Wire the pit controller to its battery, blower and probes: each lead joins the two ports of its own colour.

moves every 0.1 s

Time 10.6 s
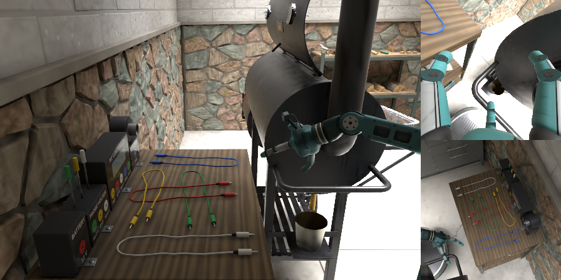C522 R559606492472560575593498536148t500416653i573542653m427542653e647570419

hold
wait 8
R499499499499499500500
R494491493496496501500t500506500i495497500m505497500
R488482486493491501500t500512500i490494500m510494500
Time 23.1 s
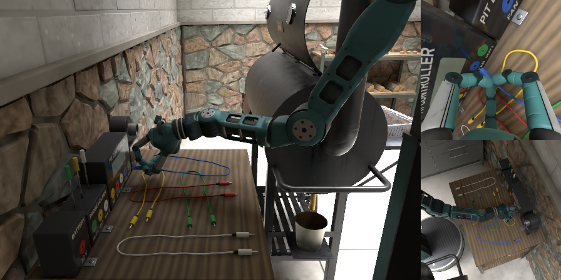C522 R448607463438578501578562498000t500496633i509505637m491505637e556563431

R494505491
R498502497499499501500t500514488i475486473m525485473
R500500500t500515488m526485472
Ri474485472
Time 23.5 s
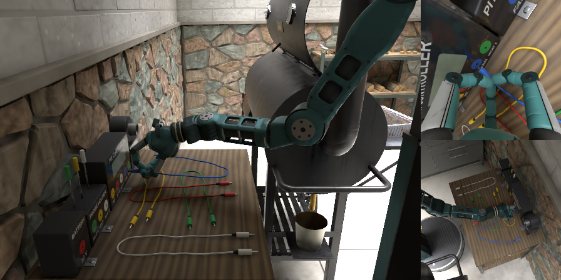C522 R447608462437578500578563498000t500496633i509505637m491505638e555563431

Ri474485471m527485471
Rt500516487i473485470m527484470
R499500500500501499500t500516486i473484469m528484468
R498500500502502498500i472484468
R497500501503502498500t500517485i472484467m529484467
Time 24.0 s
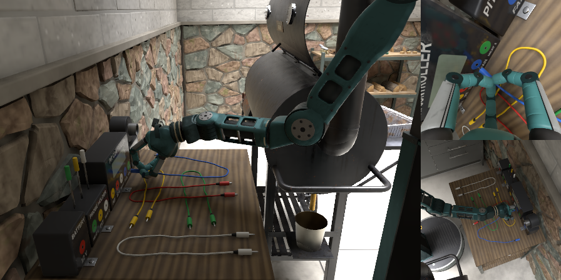C522 R447608462438579501579562498000t500496633i509505638m491505638e555563431

R496500501i471483466m529483466
R495500500t500518484m529483465
R494500500i471483465m530483464
R494500500i470483463m530483463
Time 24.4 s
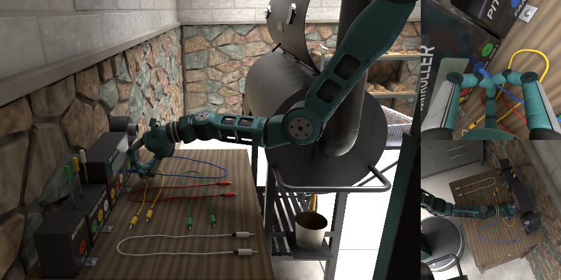C522 R445608462439579503579561498000t500497633i509505638m491505638e553562431

R494499500
R492498500501500500500
R489497501
R487497501t500517484
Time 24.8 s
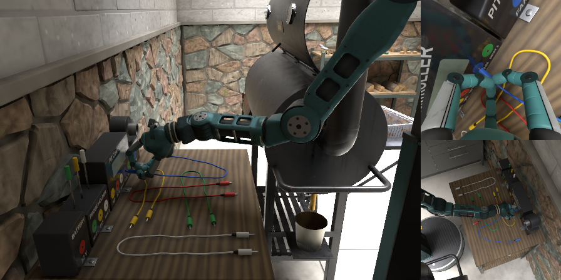C522 R444608462440580504580561498000t500498632i509505638m490506638e551561432

R487497501m531482463
R488497501
R488497501t500516485
R487497502
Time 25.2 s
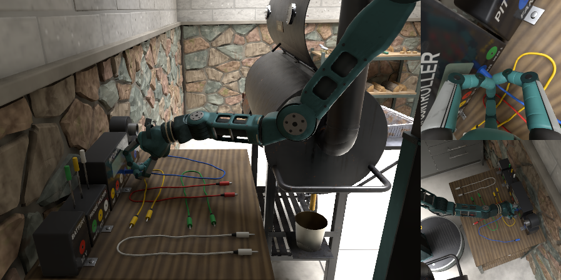C522 R442608462440580504580560499000t500499632i510506638m490506638e549560432

R484497502
R496503500500500500500i469482464
Rt500515486m531482464
Ri469482463m531482463
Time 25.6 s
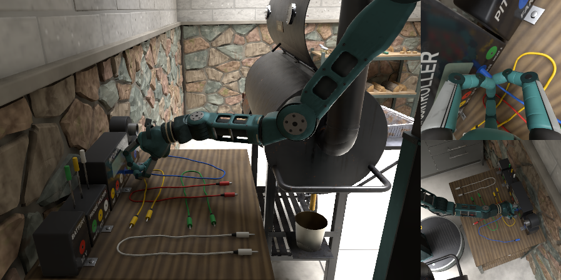C522 R442609462440580503580560499000t500500631i510506638m490506638e549560432

R496501500500500500500
hold
hold
R498501500
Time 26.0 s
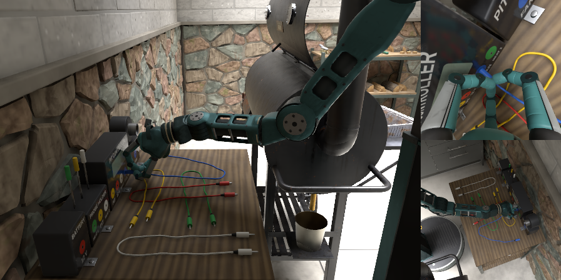C522 R442609462440580503580560499000t500500632i510506638m490506638e549560432

R499501500
R500501500
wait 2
Ri470482464m531482464
Rt500508491i476486474m525486474
Rt500495500i491495490m509495490
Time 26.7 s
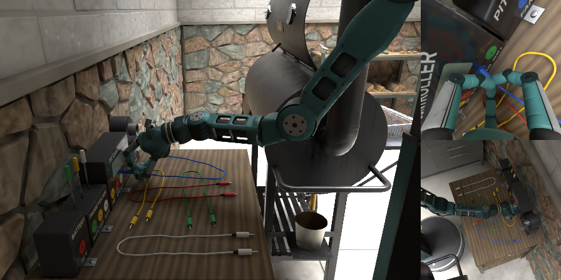C522 R442609462440580503580560499000t500500632i510506638m490506638e550560432

Rt500485505i503502498m497502498
Rt500485504i505503499m495503499
Rt500486505
Rt500489504
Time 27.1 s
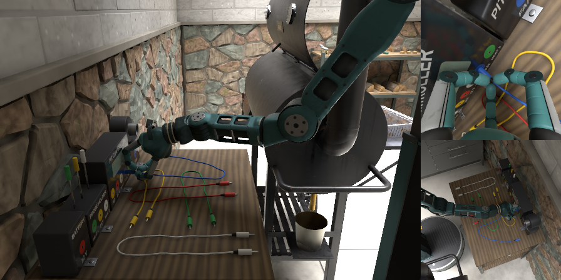C522 R443609462440580503580560499013t500486635i513508636m487508636e550561432

Rt500492503
hold
hold
R498496501
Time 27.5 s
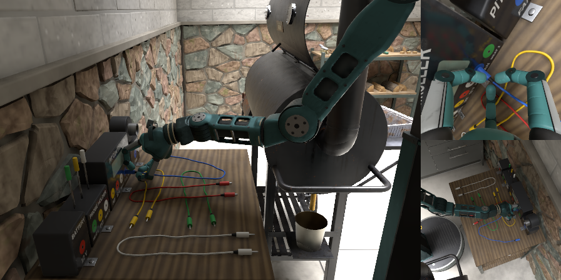C522 R443609462440580503580561498018t500482637i515508637m486508637e551561432

R508480500
R517467499t500497501
R517475500t500502500
Rt500504499
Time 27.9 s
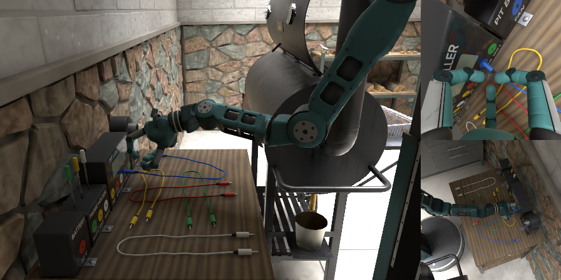C522 R448600461440580504580560499020t500479638i515508637m486508637e556564430

R501499500
Rt500502499
R499500500
hold
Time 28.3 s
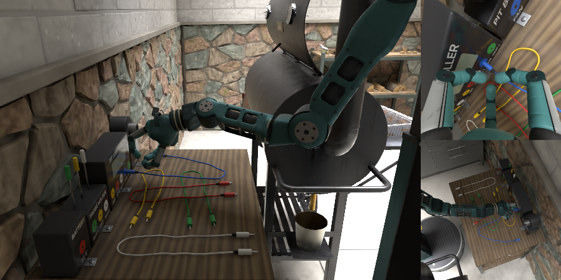C522 R448600461440580503580560499017t500483637i515508637m486508637e556564430

Re500507500
R501499500e499513500
Re499517500
R499499500e498517501
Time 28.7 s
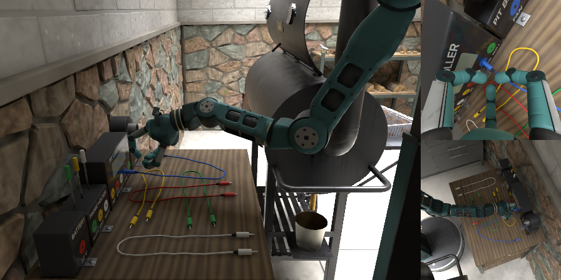C522 R449599461440580503580560499017t500483637i515508637m486508637e556568430

Re498518501
Re498516501
R500500500e498513501
Re498509501
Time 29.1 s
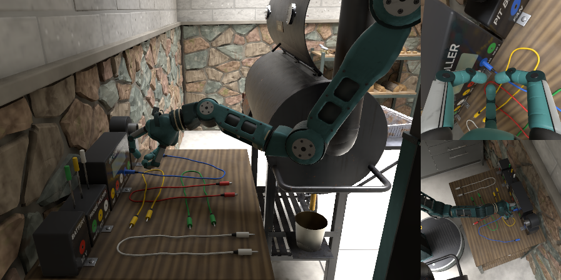C522 R449599461440580503580560499017t500483637i515508637m486508637e556575430

hold
hold
hold
hold
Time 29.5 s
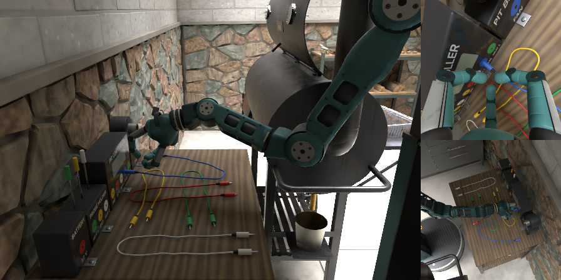C522 R449599461440580503580560499017t500483637i515508637m486508637e555576430

R503500507500501500500
R506501517
R512503534499502499500
R517506549499502499500
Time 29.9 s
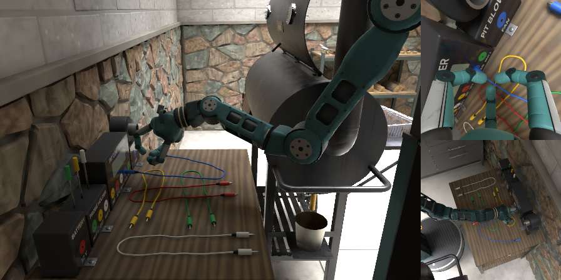C522 R452600471441580504580559497017t500483637i515508637m486508637e556575433

R521507557499503499500
R522507558
R522506558500503500500
R520505555500503500500
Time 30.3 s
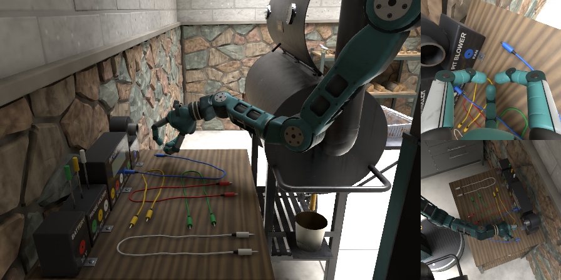C522 R461603495441581506580559493017t500483637i515508637m486508637e556572443

R516506544500503499500
R510507532500502499500
R505506516
hold
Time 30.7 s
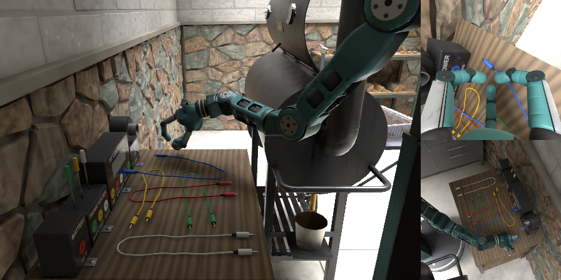C522 R465605507442581506581559491017t500483637i515508637m486508637e556568451

hold
R500500499
R499501500
R494506500500502500500
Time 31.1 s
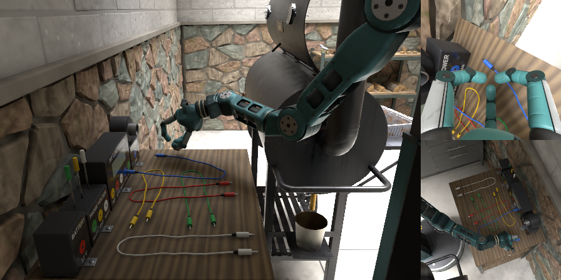C522 R464606507442581507581559491017t500483637i515508637m486508637e556568451

R487511500500503500500
R484516501500503500500
R484518501500503500500
R488517500
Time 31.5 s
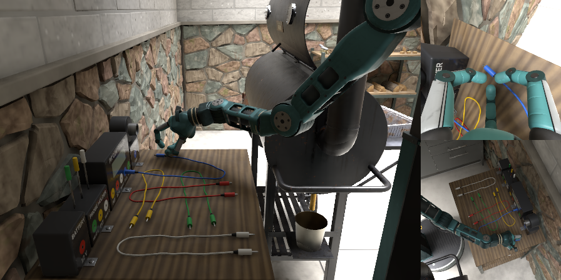C522 R458612507442581509580558487017t500483637i515508637m486508637e551566452

R493514501
R498510501
R500507500
hold
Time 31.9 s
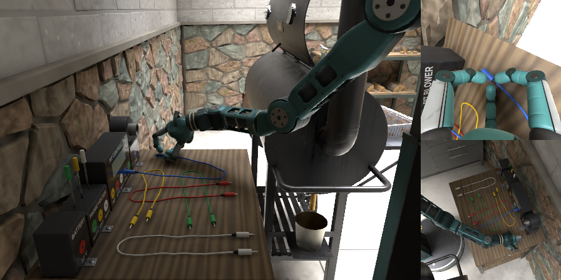C522 R457616507442581509580559487017t500483637i514508636m486508636e549564454

hold
R500502499t500503500i498499500m502499500
R500503500t500505500i496498500m504498500
hold
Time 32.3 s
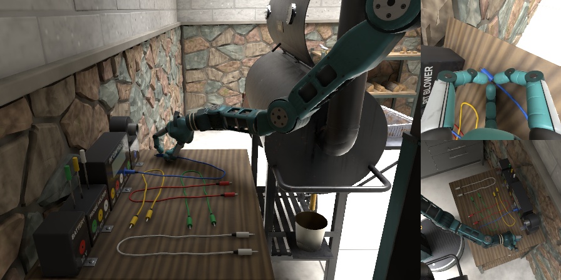C522 R457616507442581509580559487011t500486637i512507636m488507636e549564454

R500504500t500505500i496498500m504498500
Rt500505500i496498500m504498500
R500503499i496498500m504498500
Rt500502498i495497496m504497496
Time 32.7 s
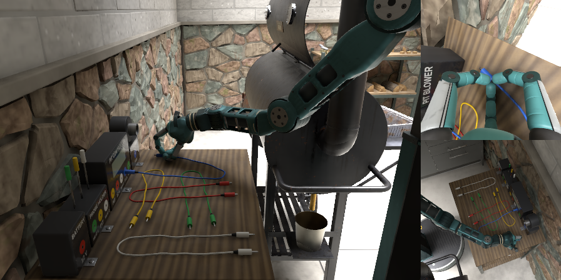C522 R457616507442581510580559487006t500490637i510506638m490506638e549563454

hold
Rm505497495
Ri494497495
Ri493497494m506497495
R500503499t500501500i493496494m507496495
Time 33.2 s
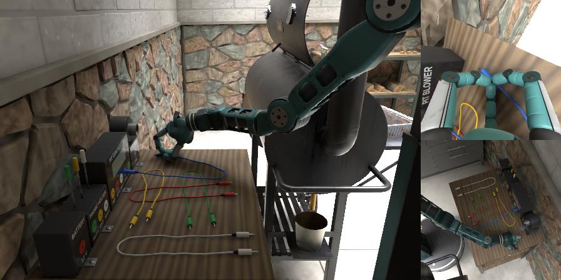C522 R457616507442581510580559487005t500491634i510506637m490506636e549563454

Ri492496493m508496494
Rt500502500i491495493
Ri490495492m509496493
Rt500502499i489495491m510495492
Rt500503499i489494490m511495491
Ri488494490m511495491
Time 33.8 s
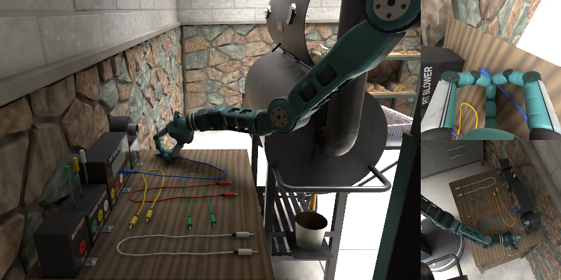C522 R457616507442581510580559487005t500492634i510506637m490506636e549563454

Ri487494489m512494490
Ri486493488m513494489
Rt500505498i488493491m512493491
hold
